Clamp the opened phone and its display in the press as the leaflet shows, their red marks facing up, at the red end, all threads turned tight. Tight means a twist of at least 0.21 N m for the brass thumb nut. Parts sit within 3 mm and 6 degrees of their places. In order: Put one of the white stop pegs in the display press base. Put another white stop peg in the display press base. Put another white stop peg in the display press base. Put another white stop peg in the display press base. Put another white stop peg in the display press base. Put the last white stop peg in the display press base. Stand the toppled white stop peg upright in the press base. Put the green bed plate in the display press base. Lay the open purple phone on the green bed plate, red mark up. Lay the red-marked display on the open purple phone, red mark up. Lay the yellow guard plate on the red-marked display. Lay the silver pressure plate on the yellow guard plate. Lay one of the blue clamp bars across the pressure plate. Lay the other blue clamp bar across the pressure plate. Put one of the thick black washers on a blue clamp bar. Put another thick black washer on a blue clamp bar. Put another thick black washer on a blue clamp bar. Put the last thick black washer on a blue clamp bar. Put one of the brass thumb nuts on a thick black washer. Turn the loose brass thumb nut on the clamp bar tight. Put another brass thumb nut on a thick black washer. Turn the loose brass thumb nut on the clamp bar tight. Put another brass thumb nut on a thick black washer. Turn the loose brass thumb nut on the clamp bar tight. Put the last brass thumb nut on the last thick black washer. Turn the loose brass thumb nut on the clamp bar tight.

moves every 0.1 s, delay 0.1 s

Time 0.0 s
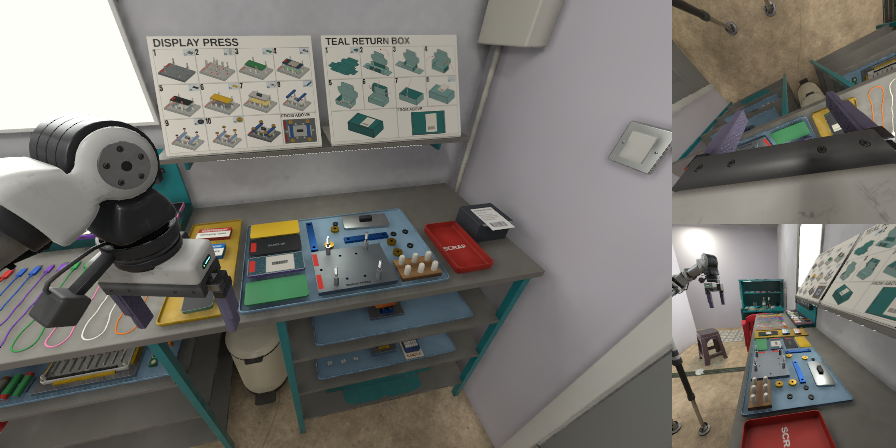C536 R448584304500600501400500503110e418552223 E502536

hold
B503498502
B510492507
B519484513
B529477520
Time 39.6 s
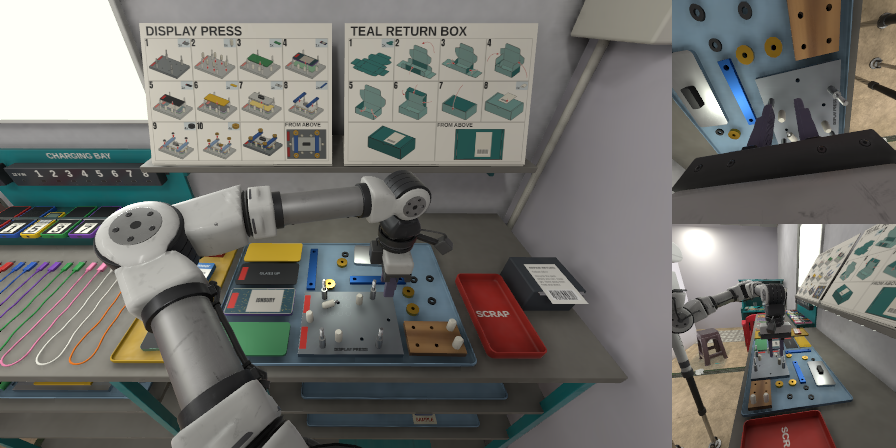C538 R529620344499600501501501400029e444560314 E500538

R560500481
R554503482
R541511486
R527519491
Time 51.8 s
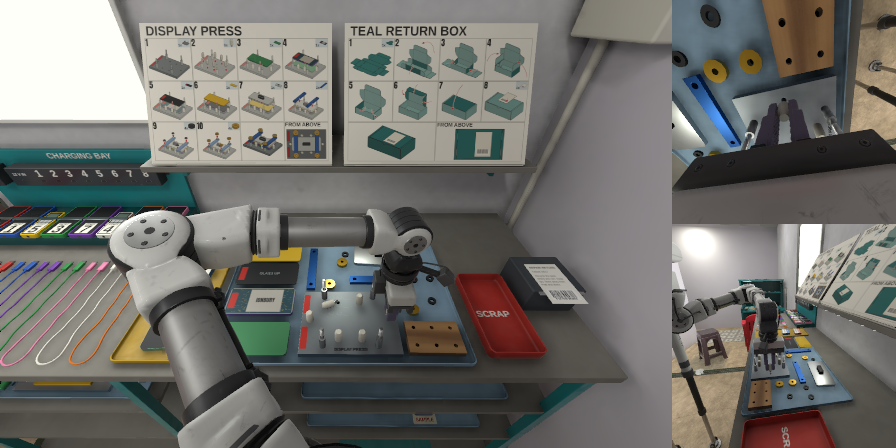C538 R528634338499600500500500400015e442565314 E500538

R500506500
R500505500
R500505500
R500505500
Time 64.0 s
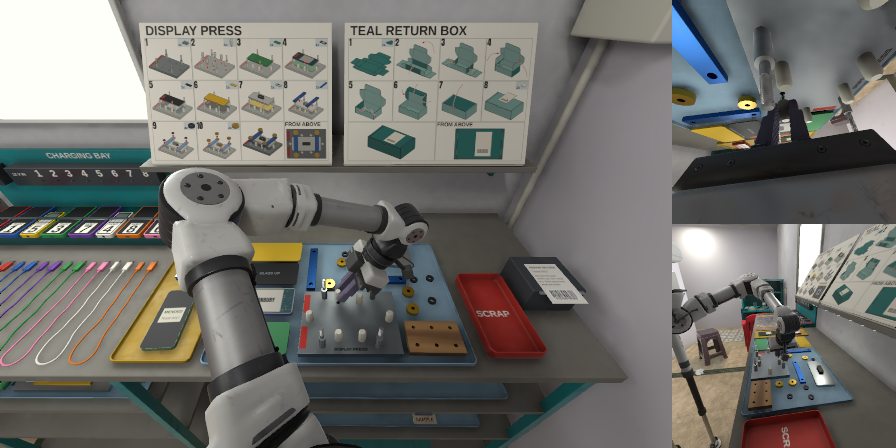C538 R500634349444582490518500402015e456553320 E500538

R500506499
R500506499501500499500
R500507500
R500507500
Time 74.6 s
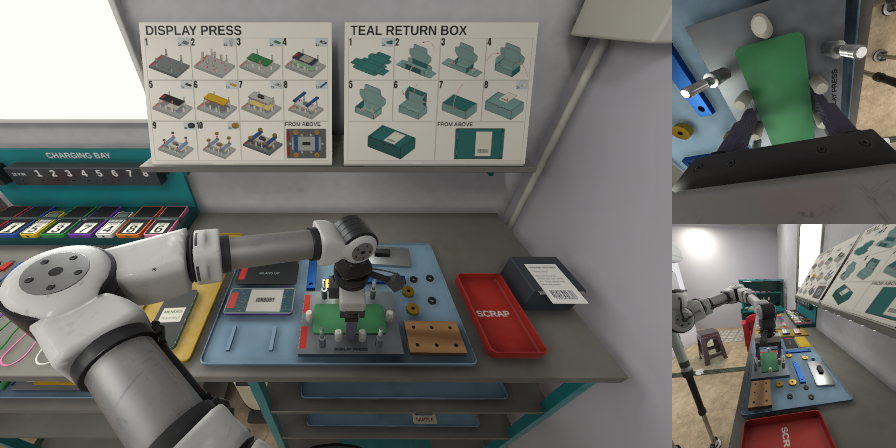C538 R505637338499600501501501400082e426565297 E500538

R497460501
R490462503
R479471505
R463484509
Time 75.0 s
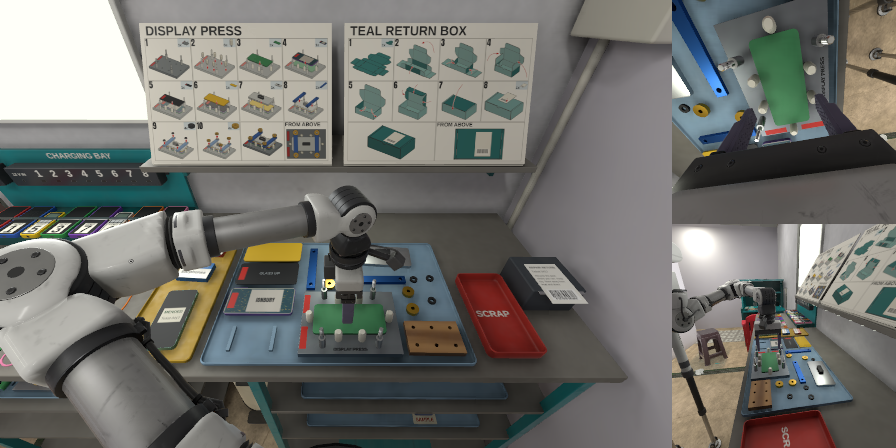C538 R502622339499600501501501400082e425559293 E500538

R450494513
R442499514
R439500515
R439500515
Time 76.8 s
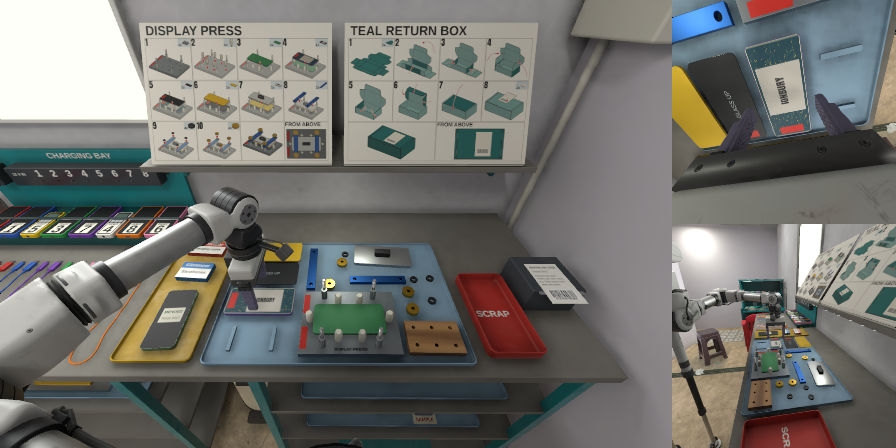C538 R452631350499600500501500400082e412571269 E500538

R500516500
R500518500
R500516500
R500511500500501500485
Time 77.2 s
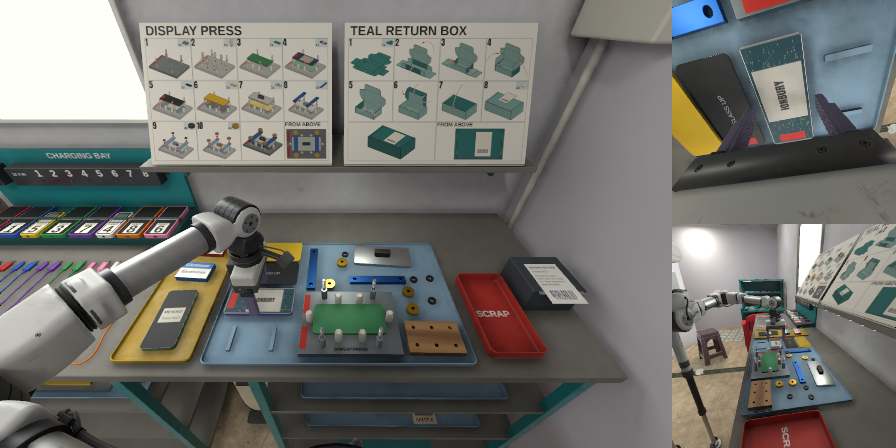C538 R452637350499600500501500400082e412574269 E500538

R500505500
R500502500500500500500
hold
hold
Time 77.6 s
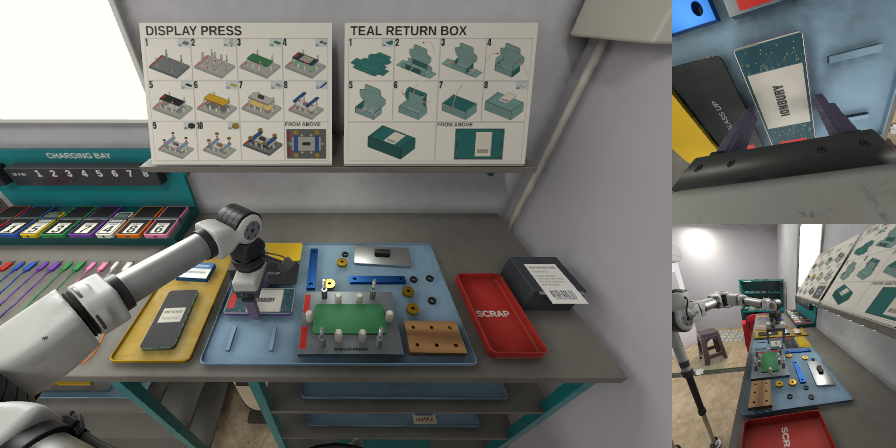C538 R452640350499600500500500400079e412575270 E500538

hold
R500498500
R500492500500500500493
R500484500500500500504
R500470500
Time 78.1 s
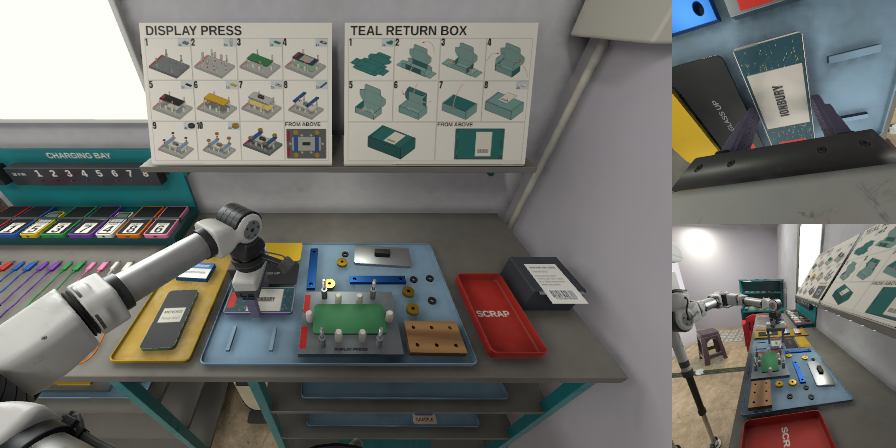C538 R452639350499600500500500400074e412574269 E500538

R501458500
R507457498
R516465496
R533479492
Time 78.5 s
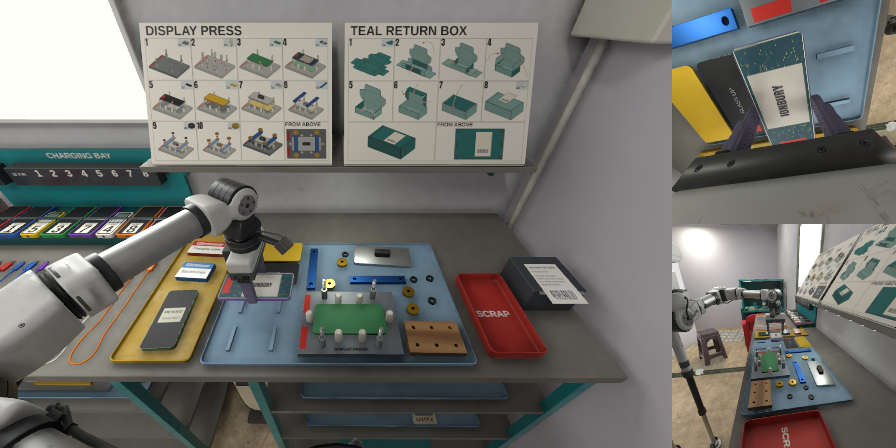C538 R453625350499600500500500400074e413567269 E500538

R547490489
R558497487
R562499486
R563500484499500500500
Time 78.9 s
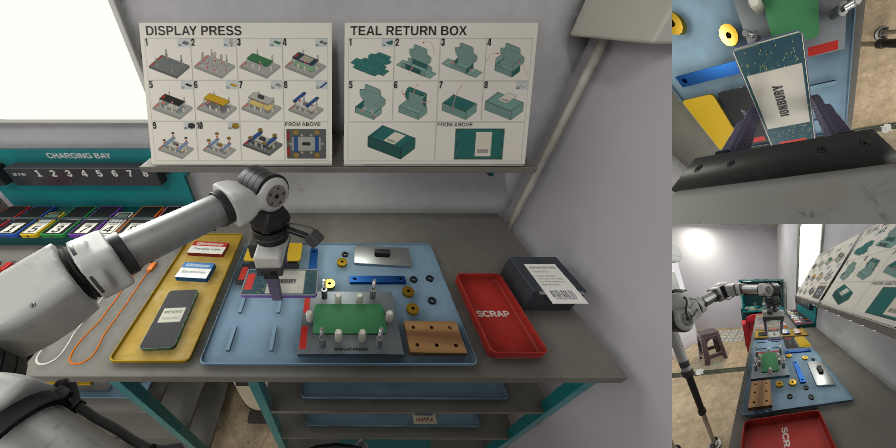C538 R471619346499600501501501400074e416562275 E500538

R561501485
R555503487
R546508489
R531518492
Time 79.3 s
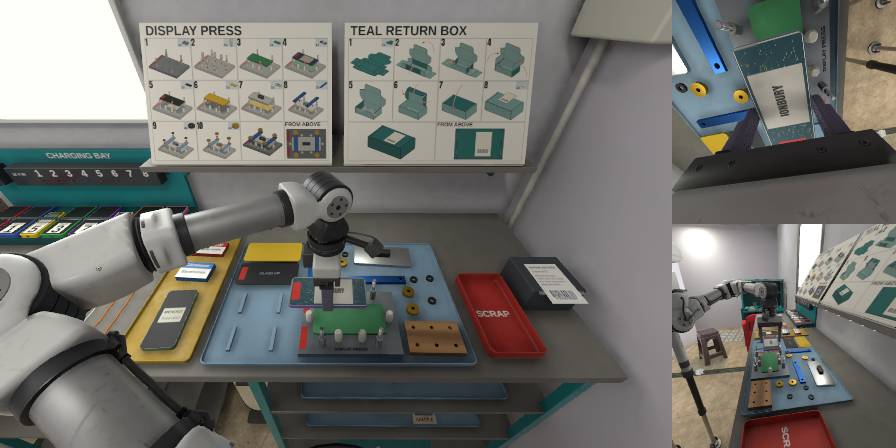C538 R496619340499600500501500400074e423558288 E500538

R518525496
R507524498
R502516499
R500507500
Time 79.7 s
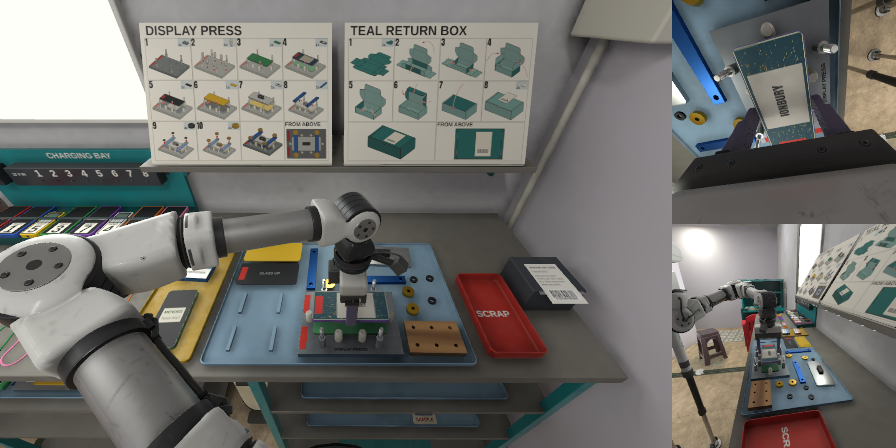C538 R505628338499600500500500400074e427560295 E500538

R500502500
hold
hold
hold
R499502499
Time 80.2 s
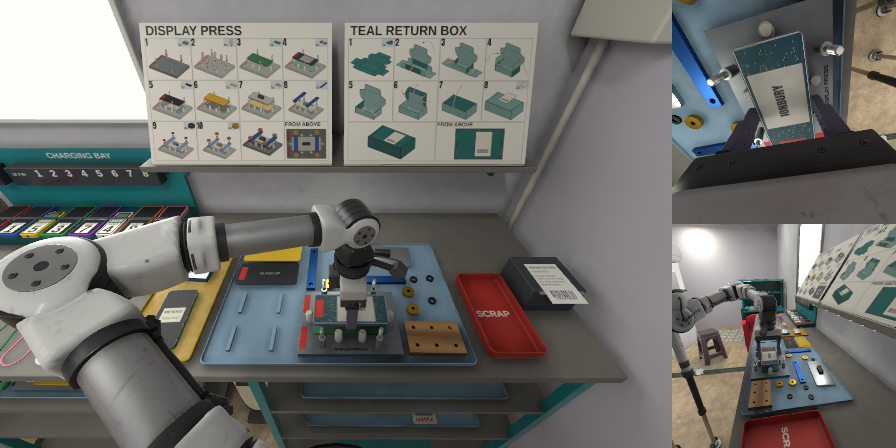C538 R506630338499600500500500400074e427561296 E500538

R499504499
R499505500
R500505500
R500506500
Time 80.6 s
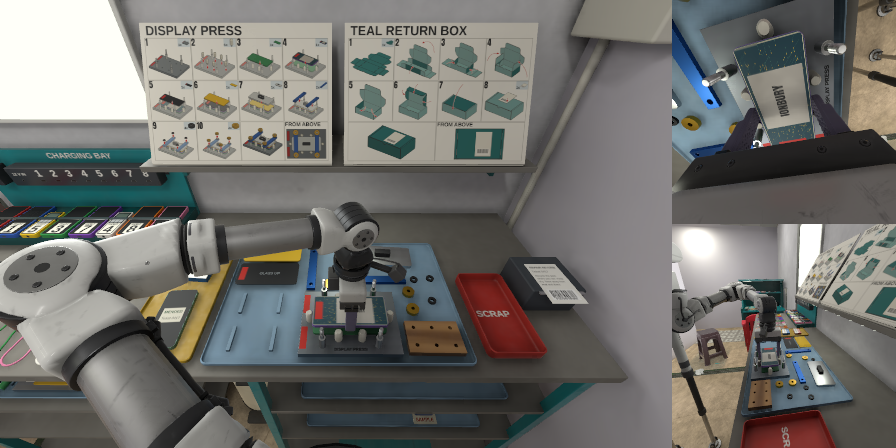C538 R505632338499600500500500400074e427562296 E500538

R500506500
R500505500
R500505500
R500505500
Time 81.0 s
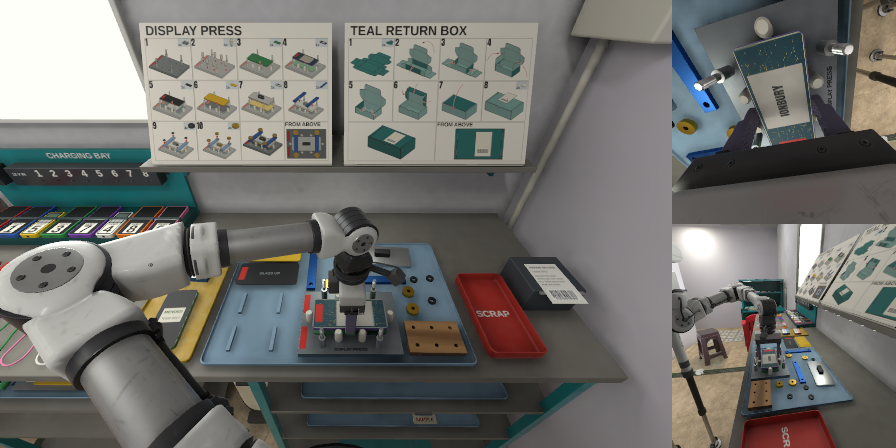C538 R505634338499600500500500400074e427563296 E500538

R500505500
R500505500
R500505500
hold
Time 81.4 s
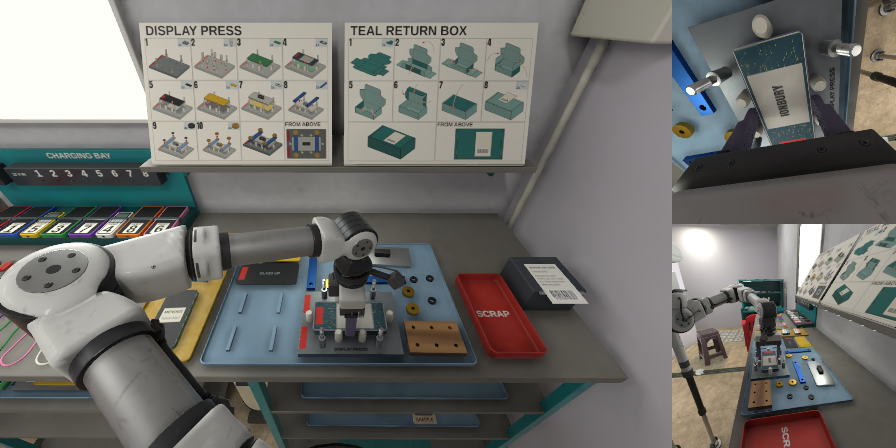C538 R505637338499600500500500400074e427564297 E500538

hold
R500501500500500501510
R499499500500500500508
R499492500
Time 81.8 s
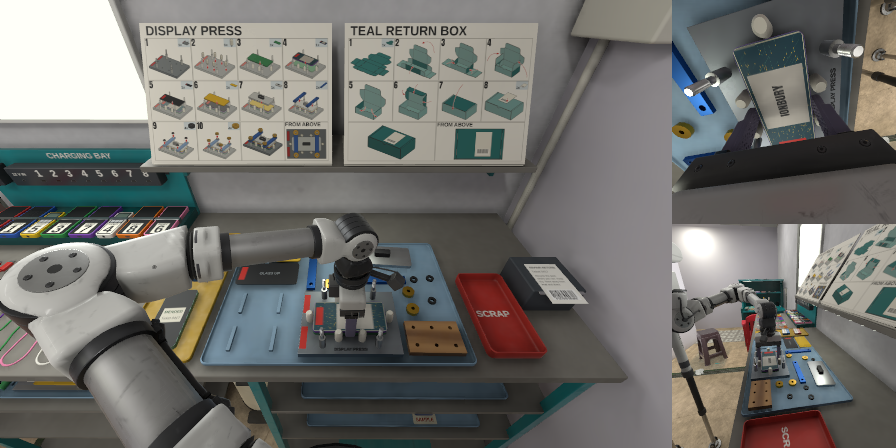C538 R505637338499600501500501400074e427564297 E500538

R500483500e501495498
R499470501e501489496
R495462503e500485492
R485466508e496488487
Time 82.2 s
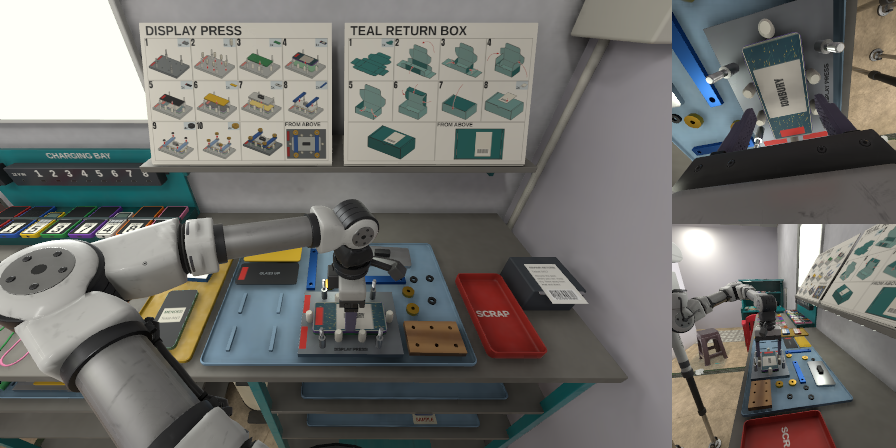C538 R505628338499600500500500400082e426562295 E500538

R473477514
R459489522
R448496528
R443500531
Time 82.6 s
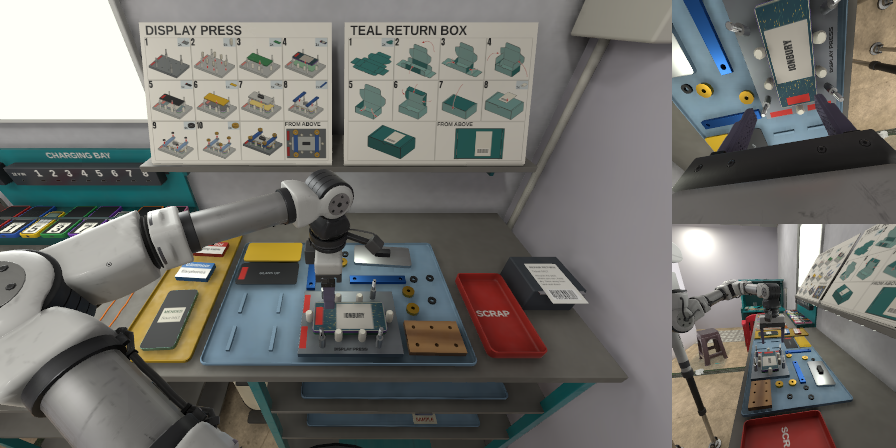C538 R492619345500600500500500400082e423559289 E500538

R442500531
R442500531
R444501530
R452506526
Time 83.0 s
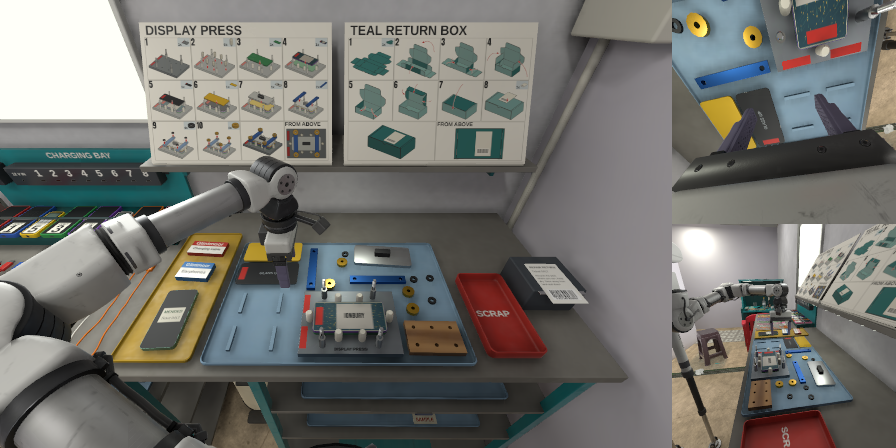C538 R467619357500600500501500400082e419563282 E500538

R462512521
R476522513
R488529507
R496527503
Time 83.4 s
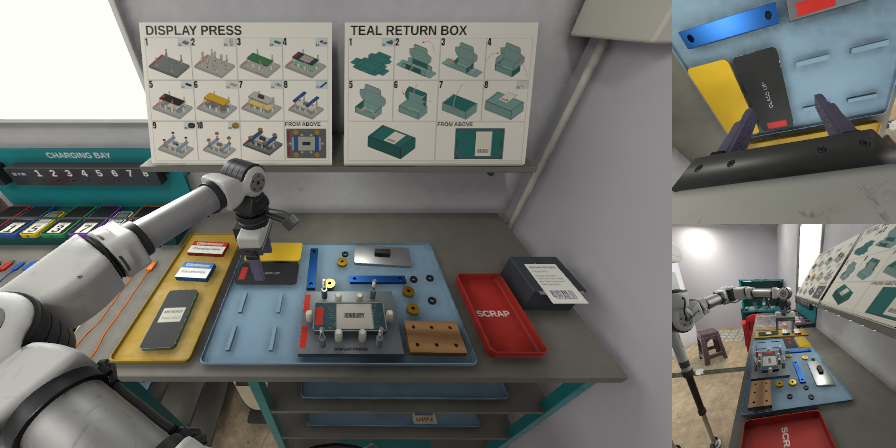C538 R453626364499600499501499400082e418567282 E500538

R499518501
R501509500
hold
hold
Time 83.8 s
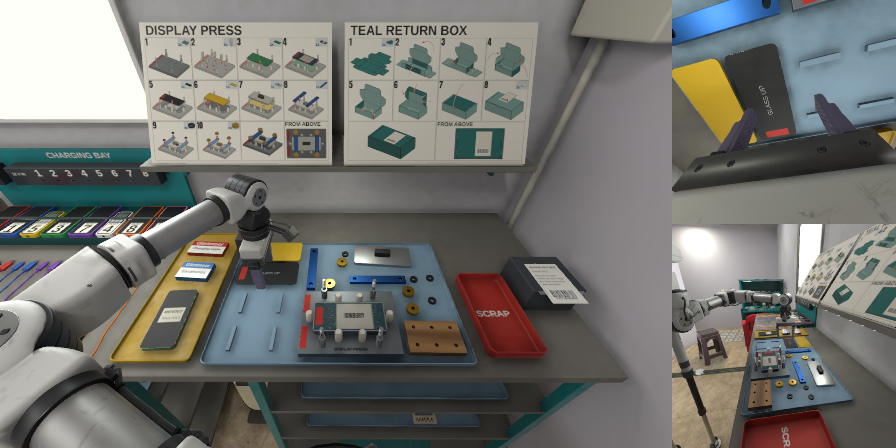C538 R453633365499600500500500400082e417571283 E500538

hold
R499506500
R498512500
R497516501
R498515501
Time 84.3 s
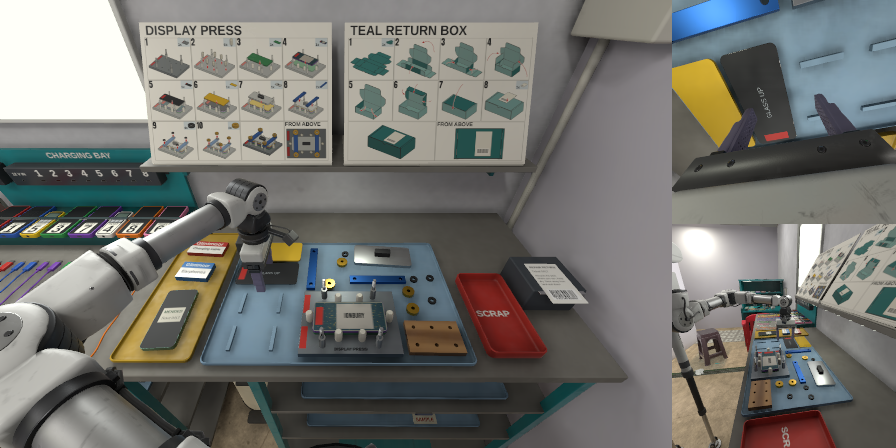C538 R452636365499600500500500400082e417572283 E500538

R499513501
R500510500
R500505499
R500502497
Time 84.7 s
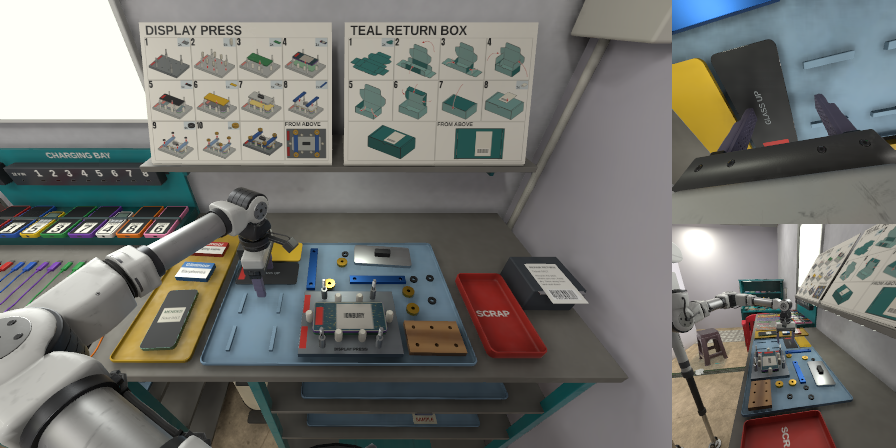C538 R452641365499600500500500400082e417575283 E500538

R500502496
R500501495
R500501495
R500501496
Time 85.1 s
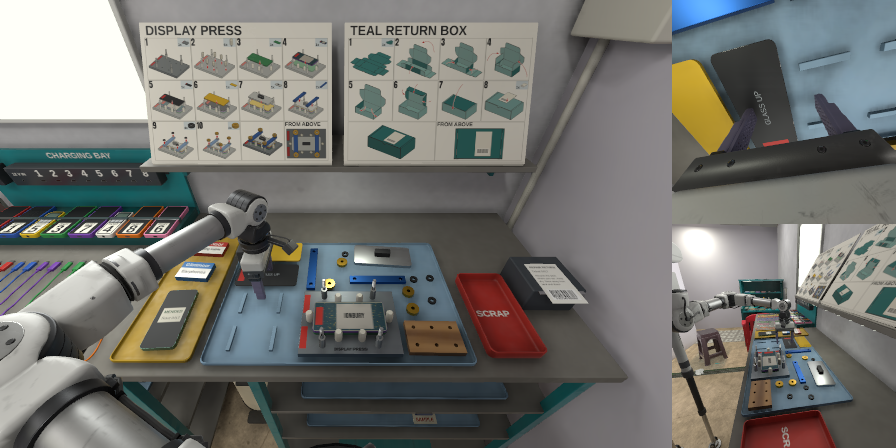C538 R452641364499600500501500400082e416575281 E500538

R500497499
R500493502
R500491511
R500492518
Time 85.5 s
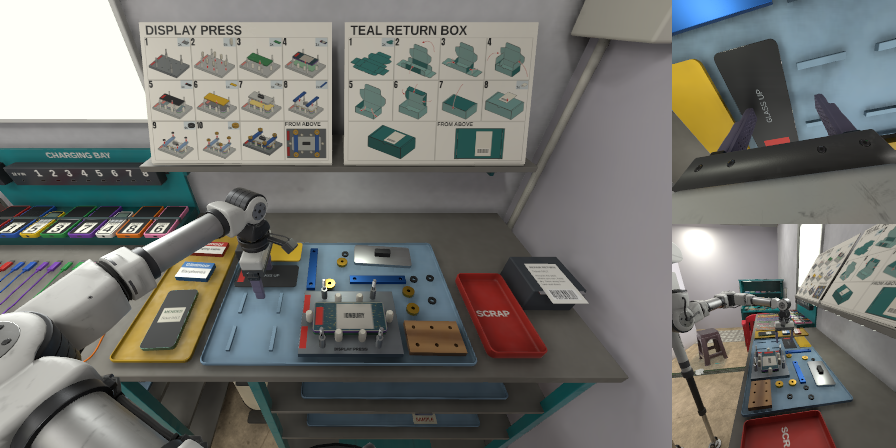C538 R452639364499600500501500400082e416574281 E500538

R501495517
R500497512
R500498506
hold
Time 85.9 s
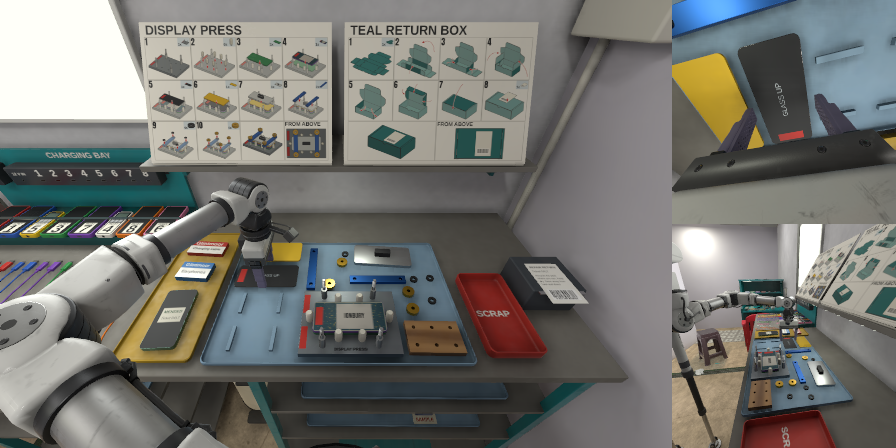C538 R452637370499600500501500400082e418574286 E500538

hold
hold
R500505499
R500510499
R500512499
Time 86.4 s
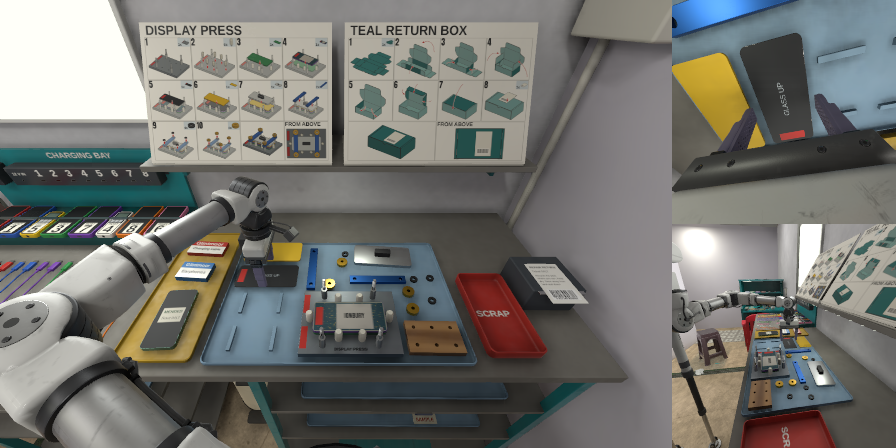C538 R452637370499600500500500400082e419574287 E500538

R500510500500500500487
R499506500
hold
hold
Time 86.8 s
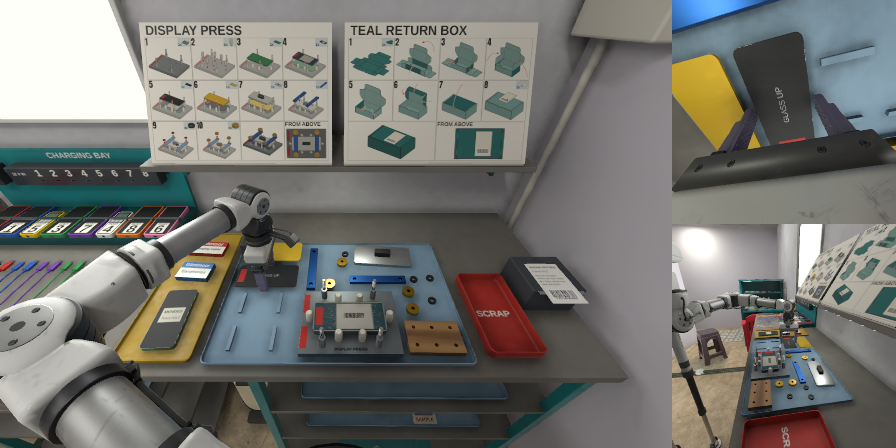C538 R452641370499600500500500400074e418576287 E500538

R500499500
R500492500
R500482500
R500466500
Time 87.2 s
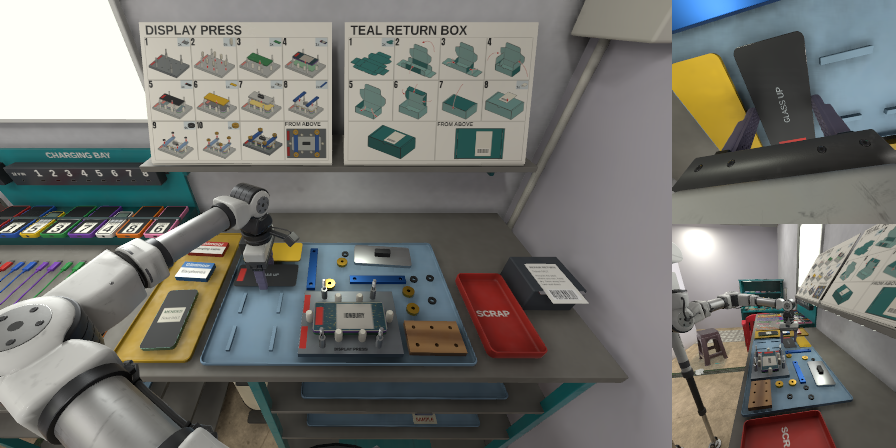C538 R452639370499600500500500400073e418575287 E500538

R502455499
R509457494
R520467488
R535481478
